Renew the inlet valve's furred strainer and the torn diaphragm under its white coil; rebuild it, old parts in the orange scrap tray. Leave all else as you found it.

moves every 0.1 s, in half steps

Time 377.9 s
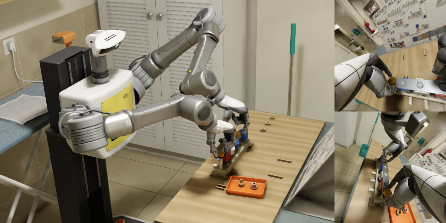C525 R533714623503600503579496561017t515527634i517574635m507547580r489543571e433661568 L551714657504600500401504489017t515473634i516426636m507453580r489456571e533633738

hold
hold
hold
Rt501503500i500497500 Lt500497500i500506499
R499498503498502501500t501504500i500495500 L499498503500502500500t500496500i500507499
R499498503498504501500i500495500 L499498503500504500500t500496500i500506500
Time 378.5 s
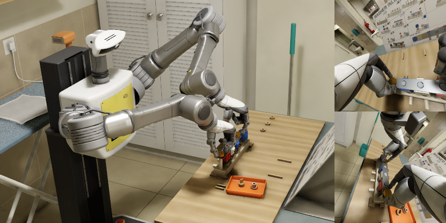C525 R533714623503600503580496560012t515530634i517571636m507547580r489543571e433661568 L551714657504600500401504490012t515470634i516431635m507453580r489456571e533633739

R499498503500506500500t501503500i500495500 L499498503500506500500t501496500i501504500
R499498503500508500500t500499500i500495500 L499498503500510500500t500499500i500502500
R499498503500512500500i500497500 L499498503500514500500t500494499i501507498m500500499r500500499
R499498503500522500500t500505499i500494498m500500499r500500499 L499500503500522500500t501488497i502512496m500500496r500500497
R498498501499532498500t501511498i501490497m500500497r500500497e493484505 L499500503500530500500t501486496i502513496
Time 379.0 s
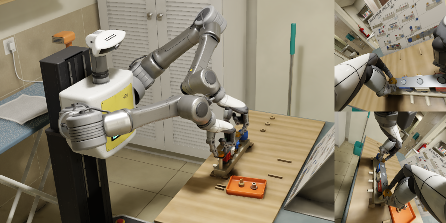C525 R533714623503600503585496552011t515530634i517567636m507547580r489543571e432660568 L551714657504600500400504501009t515468634i517433635m507453578r489456570e534633742

R498500501499544498500t501509498i501493497m500500496 L499498503500544500500t501485496i502514496m500500496r500500497e516512546
R498498501500556500500t500509498i501492498r500500497 L499498503498556501500t501485496m500500497r500500497
R498498501500562500500t501510497i502491497m500500497r500500497 L500498504498562501500t501486496m500500497r500500497
R499500503500562500500t501510497i502489496m500500497r500500497 L500498504498562501500t501486496m500500497r500500497e522526565
R499498503498562501500t501512497i502487496m500500497r500501497 L499498503498562501500t501486496m500500497r500499497
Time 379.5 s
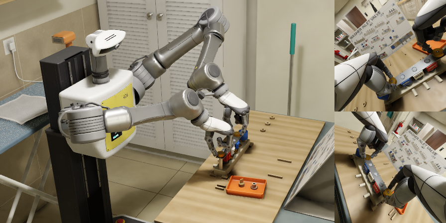C525 R533714623504600501600496502009t515532634i517567635m507547574r489543566e432656570 L551714657503600499414503551009t516468634i517433636m507453572r489456565e538638756

R499498503498564501500t501513497i502486496m500500497r500501497 L499498503498564501500t501486496m500500497r500499497
R499498503499564498500t501513497m500500497r500501497 L499498503498564501500t501486496m500500497r500499497
R498498501499562498500t501513497m500500497r500501497 L501498502498562501500t501486496m500499497e508520544
R498498501498562501500t501514496i501488496m500500497 L501498502498562501500t501486496r500499498
R499498503499564503500t501514496m500501497r500501498e554474540 L501498502498564501500t501486496
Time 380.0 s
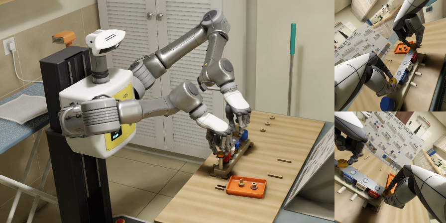C525 R533714623504600499588496453009t515531634i518567635m507547570r489545561e442653575 L551714657502600497449503586009t516468634i517433636m507452568r489455561e541643768

R499498503498562501500t501514496r500502499 L501498502498564501500t501486496r499498499
R498498501498562501500t501514496 L501498502498562501500t501486496
R498498501498554501500t501514496 L498498501498554501500t501486496
R498498501499546503500t501514496e540482537 L498498501500544500500t501487496
R496498502501534502500t501514496 L498498501500532500500t501487496
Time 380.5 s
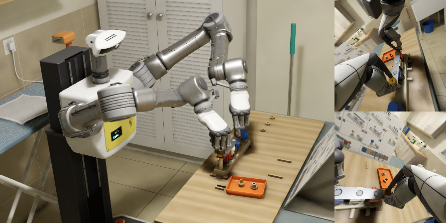C525 R533714623503600497555496417010t515531634i517567635m507548568r489547560e453647585 L551714657500600496496504600009t516467634i516433636m507452568r488453560e542647771

R497498503500522500500t501514496 L498498501500522500500t501487496
R496498502498512501500t501514496 L498498501501512502500t501487496i503515495
Rt501514496 Lt501487497
Lt501487496
Lt501487496
Rt501511497i501490497 Lt500490497i501511496
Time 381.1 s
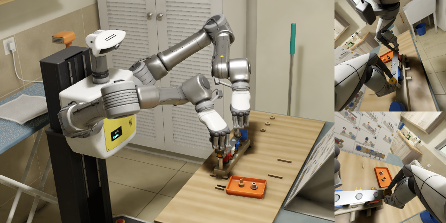C525 R532714623502600496546496411010t515531634i517567635m507548568r489547560e456646587 L551714657499600496507504600009t516468634i517433636m507452568r488453560e544649771

R501498502500496500500t500504499i500497499 L500498500500496500500t500496499i500504499
R501498502500488500500t500499500i500501500 L500498500500488500500t500501500i500499500e494486496
R498496501500468500500 L498496501499466498500
R496496502502448499500t500499500 L496496502499444498500t500501500i500499500
R496496500502432499500t500499500i500501500 L494496501500426500500t500501500
